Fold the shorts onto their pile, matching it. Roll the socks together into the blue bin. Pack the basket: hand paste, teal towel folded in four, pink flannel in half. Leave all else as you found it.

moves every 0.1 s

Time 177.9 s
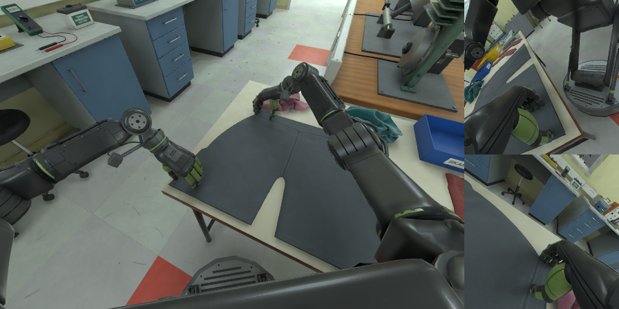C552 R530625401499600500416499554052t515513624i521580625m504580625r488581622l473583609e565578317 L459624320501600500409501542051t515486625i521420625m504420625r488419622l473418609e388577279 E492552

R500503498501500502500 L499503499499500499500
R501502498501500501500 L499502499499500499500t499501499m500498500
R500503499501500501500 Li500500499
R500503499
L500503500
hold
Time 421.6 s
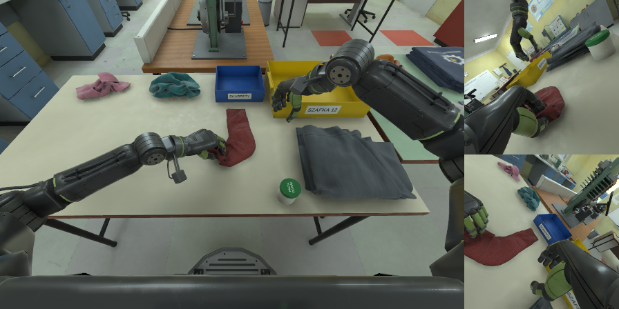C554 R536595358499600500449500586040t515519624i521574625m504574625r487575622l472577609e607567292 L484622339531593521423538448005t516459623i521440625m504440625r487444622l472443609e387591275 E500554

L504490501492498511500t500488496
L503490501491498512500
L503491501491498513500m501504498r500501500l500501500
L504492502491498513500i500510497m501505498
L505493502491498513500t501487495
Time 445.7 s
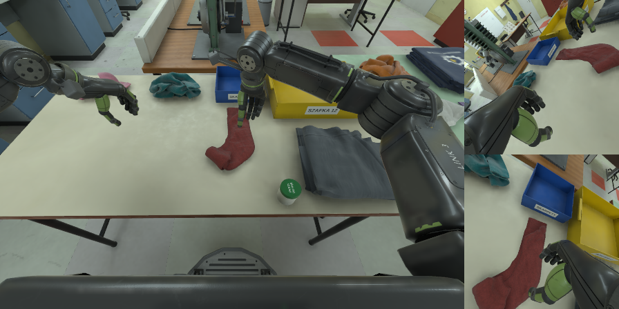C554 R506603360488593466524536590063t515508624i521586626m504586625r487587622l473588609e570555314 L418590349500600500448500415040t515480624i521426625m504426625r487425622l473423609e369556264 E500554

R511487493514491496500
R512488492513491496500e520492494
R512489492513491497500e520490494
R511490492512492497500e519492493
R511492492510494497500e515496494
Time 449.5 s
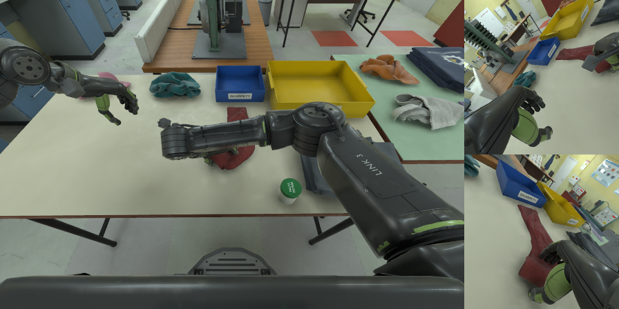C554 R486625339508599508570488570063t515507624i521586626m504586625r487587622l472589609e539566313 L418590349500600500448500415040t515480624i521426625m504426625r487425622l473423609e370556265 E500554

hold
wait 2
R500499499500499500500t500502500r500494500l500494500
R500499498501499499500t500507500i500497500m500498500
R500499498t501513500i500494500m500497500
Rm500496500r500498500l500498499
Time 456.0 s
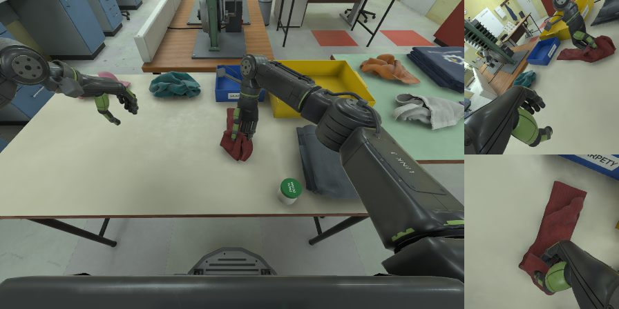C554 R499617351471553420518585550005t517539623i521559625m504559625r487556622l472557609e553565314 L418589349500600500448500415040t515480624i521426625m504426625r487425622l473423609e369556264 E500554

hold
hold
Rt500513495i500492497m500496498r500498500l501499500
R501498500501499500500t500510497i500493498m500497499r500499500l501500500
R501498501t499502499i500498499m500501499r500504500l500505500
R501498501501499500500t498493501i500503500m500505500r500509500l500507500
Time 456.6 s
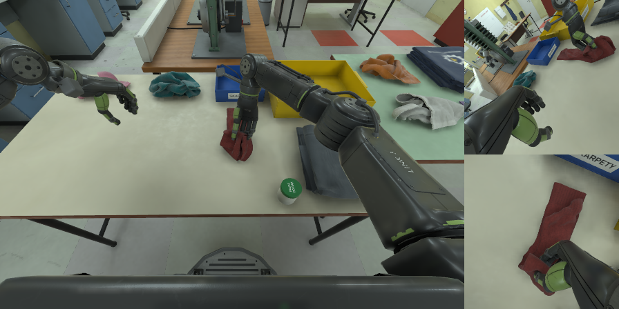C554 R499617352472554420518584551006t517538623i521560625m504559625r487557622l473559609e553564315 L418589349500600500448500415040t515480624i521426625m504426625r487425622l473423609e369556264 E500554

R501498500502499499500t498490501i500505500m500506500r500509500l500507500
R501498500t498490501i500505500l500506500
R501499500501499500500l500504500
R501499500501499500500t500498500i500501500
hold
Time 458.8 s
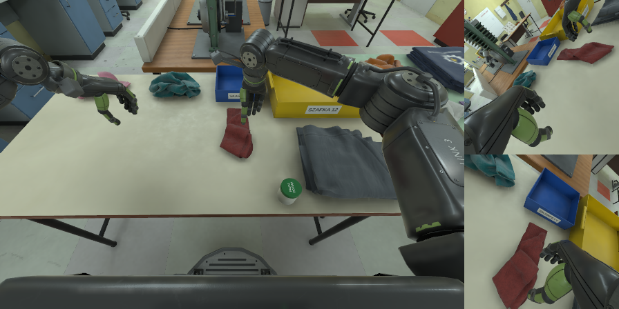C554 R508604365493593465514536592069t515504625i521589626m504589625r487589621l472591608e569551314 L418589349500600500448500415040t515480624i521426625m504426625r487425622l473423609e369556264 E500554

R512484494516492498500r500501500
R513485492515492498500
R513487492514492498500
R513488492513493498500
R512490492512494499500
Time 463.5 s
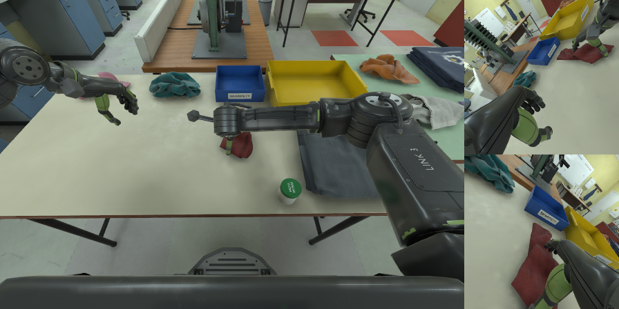C554 R498624357502600507526493596096t515477617i521617618m504618619r488618615l471615595e565562314 L418589349500600500448500415040t515480624i521426625m504426625r487425622l473423609e369556264 E500554

hold
hold
hold
R501499499
R501500499
R501501499
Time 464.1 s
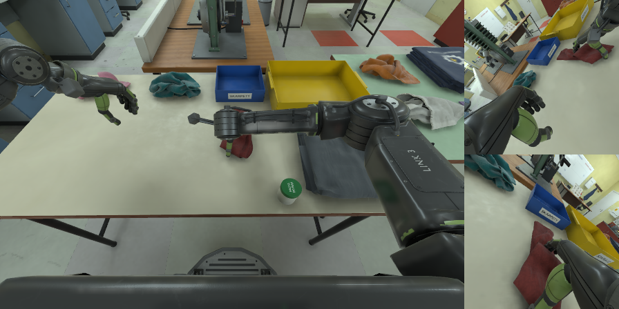C554 R498626357502600507526493596096t515477617i521617618m504618619r488618615l471615595e565562314 L418589349500600500448500415040t515480624i521426625m504426625r487425622l473423609e369556264 E500554

R500502499
R500502499
hold
R501501499
R501502499
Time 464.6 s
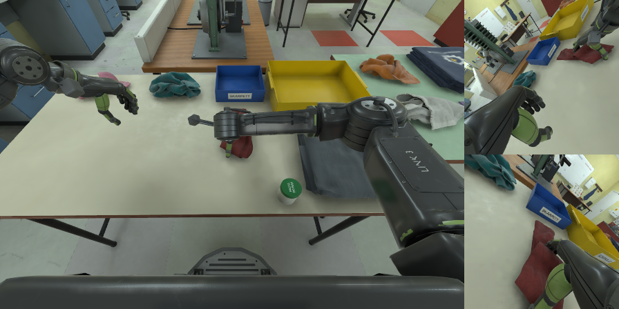C554 R498627357502600507526493596096t515477617i521617618m504618619r488618615l471615595e564563314 L418589349500600500448500415040t515480624i521426625m504426625r487425622l473423609e369556264 E500554

R501502499
R500502499
R501499499
hold
hold
hold
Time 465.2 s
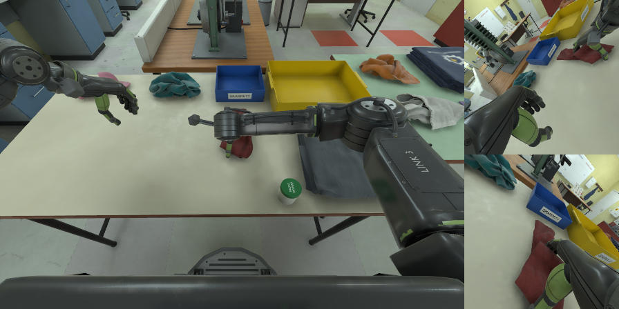C554 R498627357502600506526493596096t515477617i521617618m504618619r488618615l471615595e564563314 L418589349500600500448500415040t515480624i521426625m504426625r487425622l473423609e369556264 E500554

hold
hold
R500498498502501500500t500502501i500499500m500499500r500496503l500497503
R500496497t500504502i500497501m500498500r500493504l500494505
R500497496t500509504i500495502m500497501
R501497497501501500500t500509503i500495502m500497501
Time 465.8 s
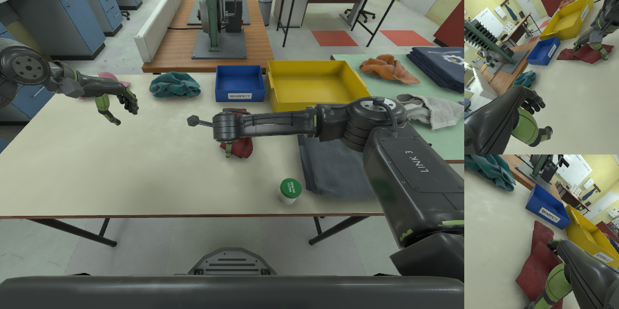C554 R498626356502600508527492596096t515482619i521613619m504615619r488612619l471609599e564563314 L418589349500600500448500415040t515480624i521426625m504426625r487425622l473423609e369556264 E500554

R501497497t500512504i500494503m500497501
R500497497t500507502i500497501
R500498497501500499500t501508502i500497501m500498501r500499501
R500498497t501509502i500496502m500497502r500498502l500498501
R500498497m500497502
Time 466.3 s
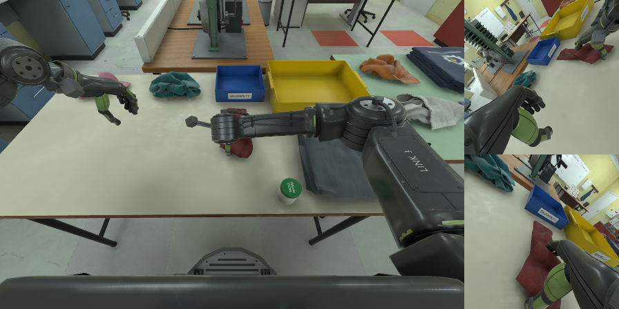C554 R497625355503600509528491596096t515493622i521607622m504611621r488610620l472607600e564563314 L418589349500600500448500415040t515480624i521426625m504426625r487425622l473423609e369556265 E500554

R501499497t500507502i500496502m500497502r500498501l500498501
R501499497t500506501i500496501m500497501r500497501l500498501
R501499497501501500500t500505501i500496501m500497501l500498502
R500499497t500507502i500493503m500493503r500494501l501496503
R500499497501500500500t500508503i500494504m500493503r500494501l501496503
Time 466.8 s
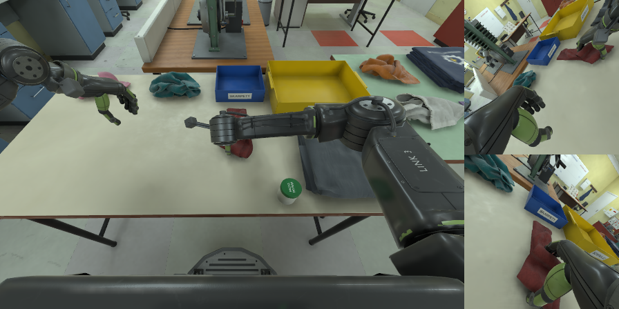C554 R497625354503599510529490595087t515500625i521601625m504605624r488605621l472604603e563563314 L418589349500600500448500415040t515480624i521426625m504426625r487425622l473423609e369556265 E500554

R500499497
R501500497t500507502i500495502m500496501r500496500l500497502
Rt500511501i500491501m500492500r500492500l500494503
Rm500493500
hold
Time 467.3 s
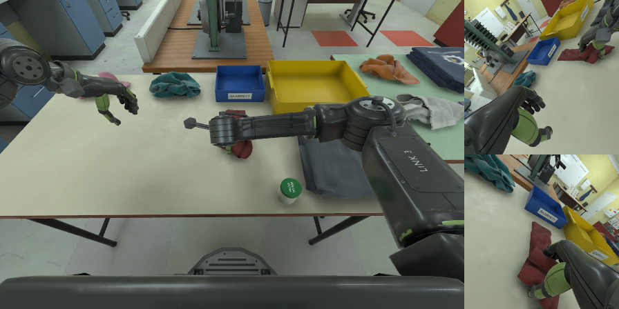C554 R497624353503599510529490595069t515509627i521590627m504595625r488595622l472596607e564563314 L418589349500600500448500415040t515480624i521426625m504426625r487425622l473423609e369556265 E500554

Rt501507499i500497499m500498500r499497500l500498501
Rt501505499m500498500
Rt500502499i500499499r500498500l500498501
Rt500499499i500500499m500497500r500496500l500496501
Rt500497499r500494500l500495502
R501500499t500496499m500497500r500494500l500496501
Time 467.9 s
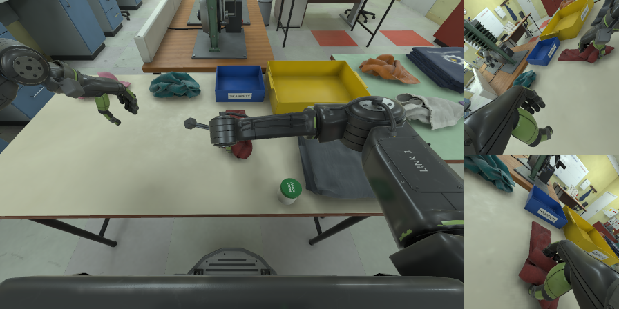C554 R497625353503599510529490595063t515511625i521588626m504592625r487589622l472591609e564563314 L418589349500600500448500415040t515480624i521426625m504426625r487425622l473423609e369556265 E500554

Rt500497499i500498500m500496500r500494500l500495501
R501499499501500500500r500495500l500495500
Rm500497500r500496500l500496500
Ri500498500m500498500r500497500
Rl500498500
R500499499i500499500l500499500
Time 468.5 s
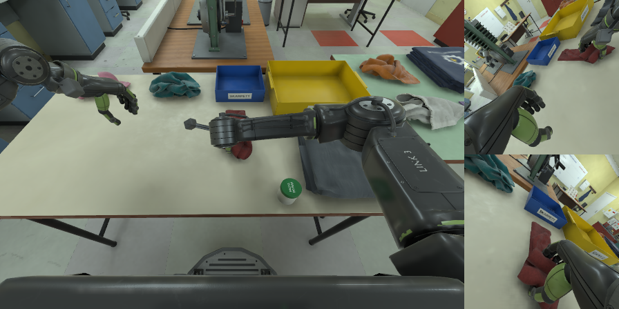C554 R497625353503599511529489595062t515509624i521586626m504587625r487582622l473584609e564563314 L418589349500600500448500415040t515480624i521426625m504426625r487425622l473423609e369556264 E500554

R500499498502500499500t500497500i500502500m500502500r500503500l500503500
R500499497503500499500r500505500l500506500
R500499496503500499500t500496500i500503500r500507500
R500499496t500502500i500501500m500499500r500498500l500498500
R500500497502500499500t500508500i500497500m500497500
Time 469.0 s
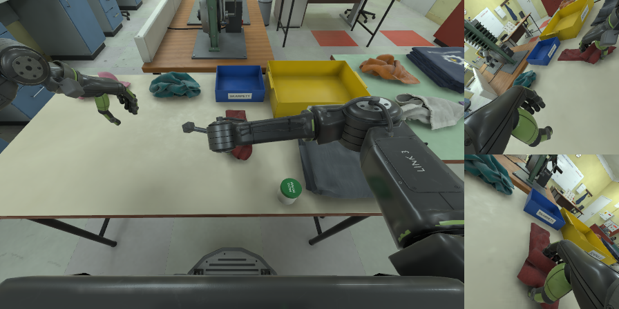C554 R497624352504599515528485595065t515508624i521588626m504588625r487586622l473587610e563563314 L418589349500600500448500415040t515480624i521426625m504426625r487425622l473423609e369556264 E500554

R500500497503500499500t500514499i500494499m500496499
R501500497503500499500t501516499i500493500m500496500
R500500497503500499500t500514499i500493500m500495500r500497500l500497500
R500499497503500499500t500511499i500492500m500493500r500494500l500495500
R500499497503500499500t500509498i500492499m500492499r500493500l500493500
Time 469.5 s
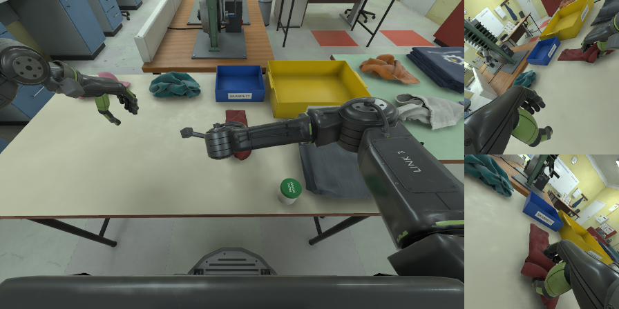C554 R497624351506598520528479594037t516527623i521578626m504580625r487579622l473581609e561564314 L418589349500600500448500415040t515480624i521426625m504426625r487425622l473423609e369556264 E500554

R500499497503500500500t500508498i500492499m500492499r500493500l500493500
R500499497502500500500t500507498i500493499m500493499r500493500l500493500
R500499497502500499500
R500499497503500499500t501505500i500495500m500496500r500495500l500496500
R500499497503500499500i500496499m500496500r500496500l500497500
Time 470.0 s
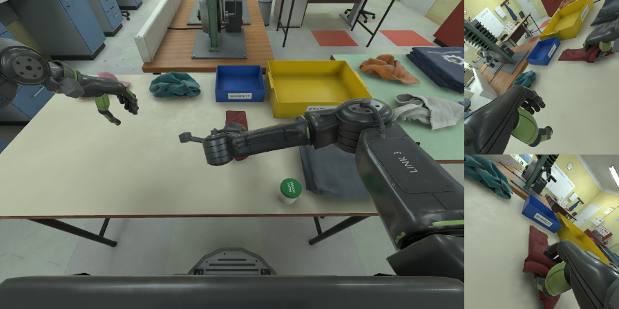C554 R496624350508597524528474593022t516534622i521570625m504572624r487571622l472573609e560565314 L418589349500600500448500415040t515480624i521426625m504426625r487425622l473423609e369556264 E500554

R500499497t501505499i500496499l500497500
R501499498501500500500t500505499i500495499m500496500r500496500l500496500
Rt500506499
Ri499495500m500497500
Rt500506499m500497500r500497500l500498500
Ri500494499m500496499l500498500
Rt501507498r500497499l500497500
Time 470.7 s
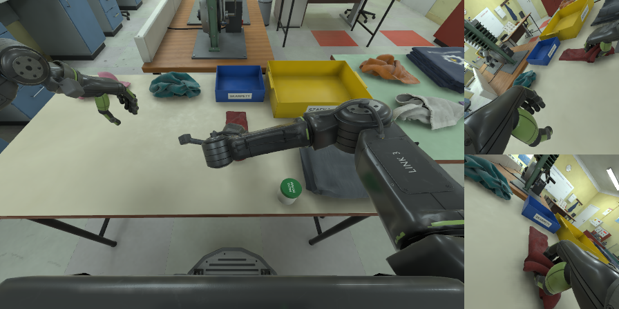C554 R496624350508596526528473592016t516536623i521568625m504568625r487566622l472567609e560565314 L418589349500600500448500415040t515480624i521426625m504426625r487425622l473423609e369556264 E500554

Ri500493499m500496499r500497499
hold
hold
Rt500508498r500498500l500499500
Ri500494498m500497499
Rr500497500
Rt500509497i500493498m500496499l500499500
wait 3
R499497491496499501500e501495501
R498494483492498502500
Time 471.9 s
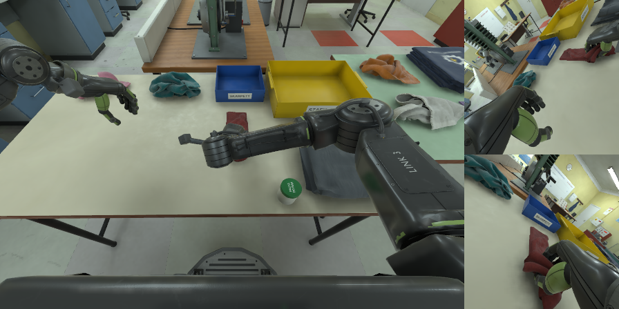C554 R496624348507597523527476593015t516536623i521566625m504566625r487563622l472564609e560564314 L418589349500600500448500415040t515480624i521426625m504426625r487425622l473423609e369556264 E500554

R497492480490497503500
R498493480489497504500
R498493481487497504500
R498494481486497504500
R498495482485497504500
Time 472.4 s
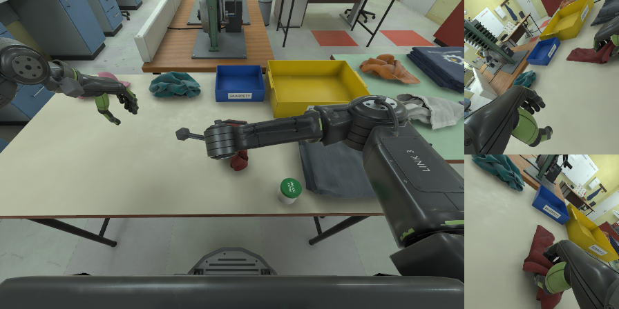C554 R494621338500600502523498597014t516536623i521566625m504565625r487563622l472564609e564563314 L418589349500600500448500415040t515480624i521426625m504426625r487425622l473423609e369556265 E500554

R498495483484497503500
R500494488483497503500e507497499
R500494493483497504500e507496499
R501492499483497504500
R501491502482498504500
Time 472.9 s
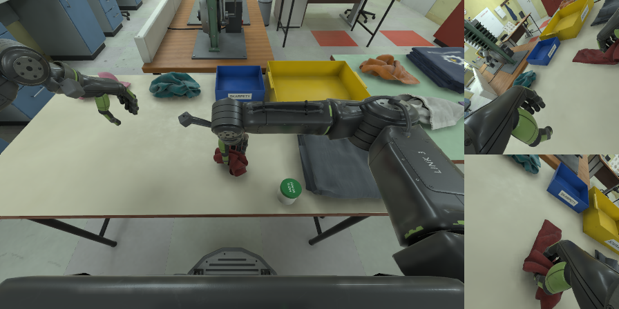C554 R493618331495595470517530594014t516536623i521565625m504565624r487563622l472564609e568562314 L418590349500600500448500415040t515480624i521426625m504426625r487425622l473423609e369556265 E500554

R502490505482498503500
R502490506483498503500
R502491506483498503500
R502494506483498503500
R502497507483498503500
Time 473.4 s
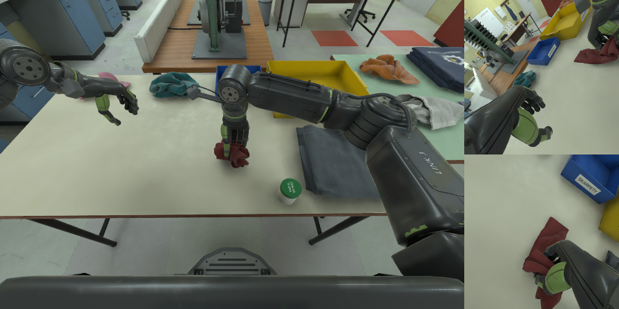C554 R494614333492580440512560579014t516536623i521565625m504565624r487563622l472564609e567563314 L418590349500600500448500415040t515480624i521426625m504426625r487425622l473423609e369556264 E500554

R502500508484498503500
R502502509484498503500
R502503510485498502500
R502504511486499502500
R502505511486499502500
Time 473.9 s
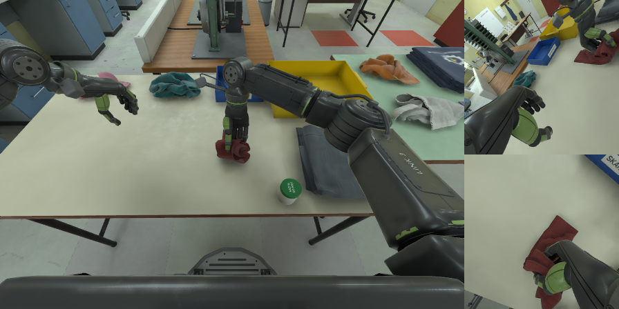C554 R494614338491558419506581558013t516536623i521565624m504565624r487562622l472564609e557565314 L418590349500600500448500415040t515480624i521426625m504426625r487425622l473423609e369556264 E500554

R503507511487499501500
R503507510489499501500e467495500
R502504505494500501500l500499500e478495501
R502499502
R502499499500500500500
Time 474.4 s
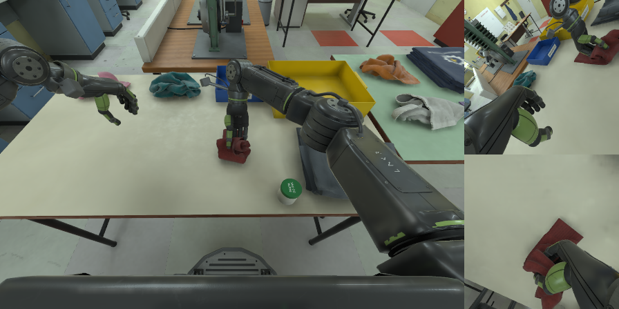C554 R495617342491544411504590544013t516536623i521564624m504564624r487562622l472563609e546565314 L418590349500600500448500415040t515480624i521426625m504426625r487425622l473423609e370556264 E500554

hold
hold
hold
hold
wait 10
R501499499501500500500
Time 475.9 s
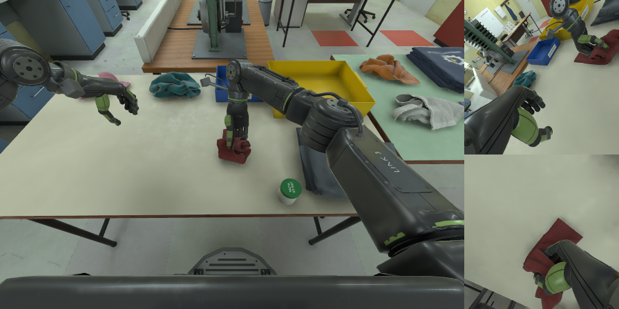C554 R495617342491544411504590544013t516536623i521564624m504564624r487562622l472563609e545565314 L418590349500600500448500415040t515480624i521426625m504426625r487425622l473423609e369556264 E500554

R501498500502500500500t500504499i500498500m500499500r500501500l500503500
R501498500503500500500t499494501i500502501m500503501r500505500l500507500
R501499500503500500500t499488501i500505501m500506501r500508500l500509500
R501499500503500500500t499488501i500505500r500507500l500507500
R501498500503500500500t500490500i500504500
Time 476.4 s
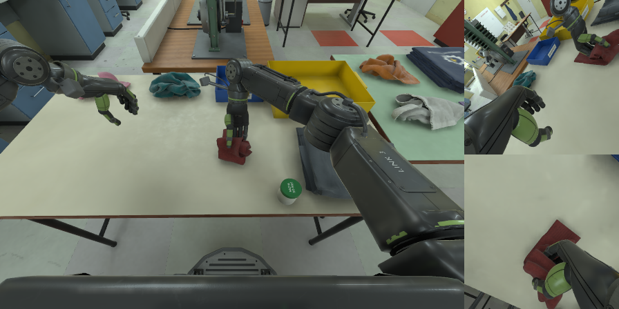C554 R495617343491549413504587549030t515525624i521570625m504570625r487570622l472572609e547564314 L418590349500600500448500415040t515480624i521426625m504426625r487425622l473423609e369556264 E500554

Rt500496500
Rt500499500
Rt500501500
Ri500499500
Rt500501500
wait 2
R502499512505500499500
R503498524509500499500
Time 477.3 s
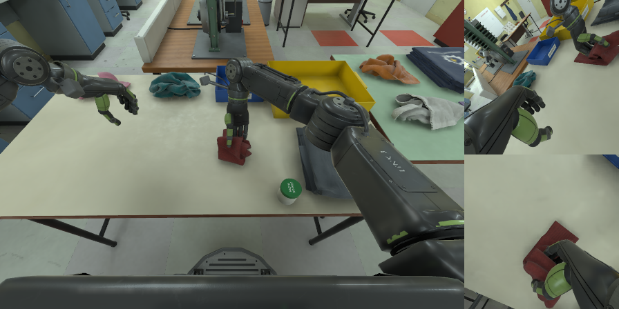C554 R495617345492552415505585552032t515523624i521570625m504570625r487571622l472572609e547563315 L418590349500600500448500415040t515480624i521426625m504426625r487425622l473423609e369556264 E500554

R504497527511500499500
R504496523512500498500t500494500i500507500m500506500r500506500l500507500
R504494516514499498500t500491500i500509500m500509500r500509500l501509500
R504490509516499499500
R505485504516499499500l500504500
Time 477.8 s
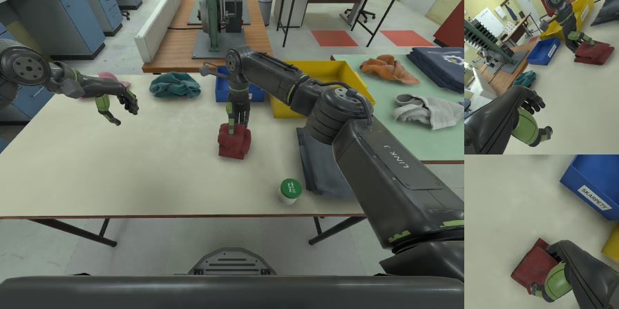C554 R497615357494571430506570571047t515516624i521578625m504578625r487579622l473581609e549559315 L419590349500600500448500415040t515480624i521426625m504426625r487425622l473423609e370556264 E500554

R505481502517498499500t500496500i500504500m500504500r500504500l500504500
R505479501518498498500t500487500i500513500m500513500r500513500l500512498e528484499
R506480498517498499500e526483499
R508482496516498499500
R511484494517497500500
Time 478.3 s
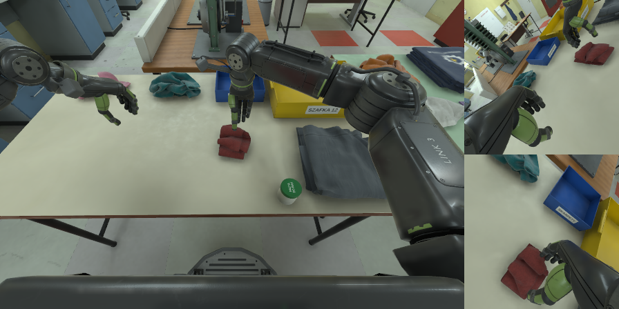C554 R500606359498590456505544590073t515503624i521591625m504591625r487592622l473593608e564551315 L418589349500600500448500415040t515480624i521426625m504426625r487425622l473423609e369556264 E500554

R515485492517496500500
R517486490515496500500
R519487488515497500500
R519487488514497500500
R519489487513497499500
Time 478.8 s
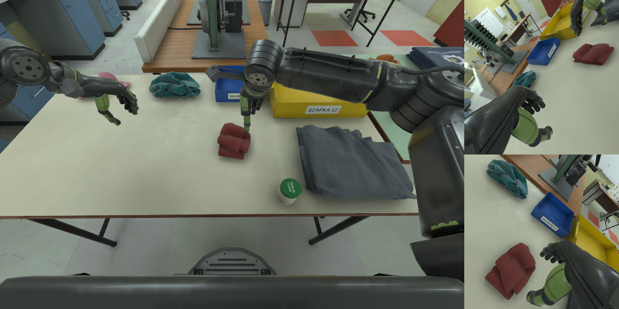C554 R508599355500599484498516599075t515502624i521592625m504592625r487592622l473593608e581548310 L418589349500600500448500415040t515480624i521426625m504426625r487425622l473423609e369556264 E500554

R518491487511497499500
R512494492507498500500
R505497497
hold
hold
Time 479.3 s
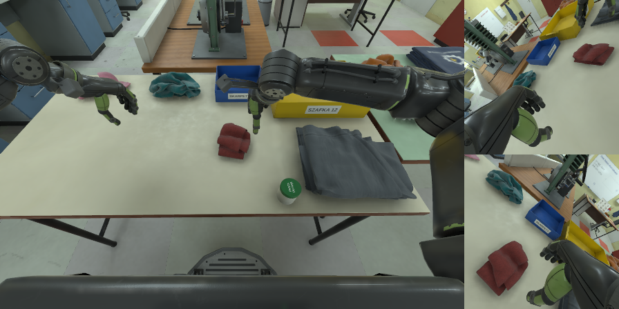C554 R513597352501600495495505600075t515502624i521592625m504592625r487592622l473593607e588547307 L418589349500600500448500415040t515480624i521426625m504426625r487425622l473423609e369556264 E500554

hold
hold
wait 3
Ri500501500l500499501
Rt500497500i500504500m500502500r500501500
Rt500492500i500508500m500506500r500504500l500501500
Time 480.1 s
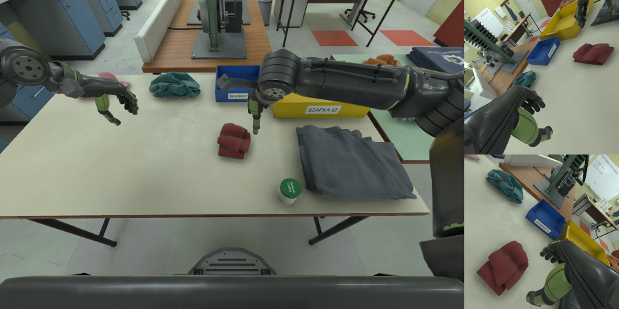C554 R513597352501600495495505600078t515500624i521594626m504593625r487593622l473592608e588547307 L418589349500600500448500415040t515480624i521426625m504426625r487425622l473423609e369556264 E500554

Rt500489499i500509500m500511500r500509500l500506498
Rt500489499i500509499m500512500r501510500l499509496
Ri500506499r501509499l500508496
Rr500507499l499507496
Rl500505497
